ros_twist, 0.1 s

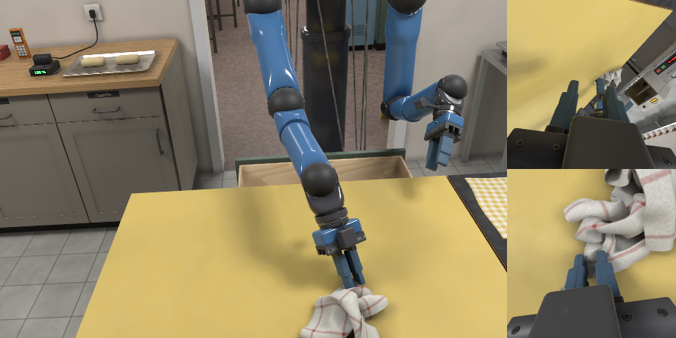R 815 -56 820, 53 27 -81, 45 -89 0, 16. L 513 203 905, 75 -35 -56, 65 27 71, 34. Base. Camera 1492 -210 1547, -84 -4 -54, -1 100 -7

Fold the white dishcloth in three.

right_twist: {linear: {x: 0.000, y: 0.000, z: 0.000}, angular: {x: 0.00, y: 0.00, z: 0.00}}
right_gripper: {position: 0.016}
left_twist: {linear: {x: 0.000, y: 0.000, z: 0.000}, angular: {x: 0.00, y: 0.00, z: 0.00}}
left_gripper: {position: 0.034}
cmd_vel: {linear: {x: 0.000, y: 0.000}, angular: {z: 0.00}}
